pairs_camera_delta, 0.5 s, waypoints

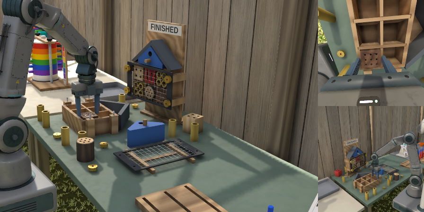R -278 22 1597, -2 95 30, 85 -14 51, 63. Base. Camera 597, 3 -95 -30

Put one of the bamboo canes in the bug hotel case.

position x=-22 y=-58 z=-11 rotation rx=+0.5 ry=+0.4 rz=+0.3
